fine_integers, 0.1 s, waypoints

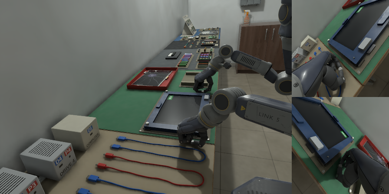R 429 -212 -4, 0 0 -100, 94 34 0, 2, tips 18 34 106, 19 58 107, 7 43 69, -10 40 62, -21 40 56. L 427 220 -3, 0 0 -100, -94 34 0, 2, tips 18 -34 106, 19 -58 107, 6 -43 70, -10 -40 62, -21 -39 56. Base. Camera 357 760 444, 34 -84 -42, -94 -33 -10
42909,-21200,-420,18029,25697,-6,155,1806,3404,10554,1882,5796,10744,668,4324,6922,-1004,4027,6179,-2103,3957,5583,42713,21967,-337,17992,-25739,47,164,1787,-3389,10552,1902,-5777,10713,619,-4329,6958,-953,-4005,6180,-2064,-3923,5594,0,0,0

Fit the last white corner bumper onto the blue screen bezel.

42037,-18931,2244,16147,26910,-32,0,1843,3914,10391,1964,5294,10559,668,4324,6622,-994,4129,5736,-2096,4035,5236,41860,19368,2292,16186,-26897,42,32,1783,-3777,10444,1943,-5261,10540,621,-4331,6553,-953,-4005,5880,-2073,-3956,5310,14,-11,0
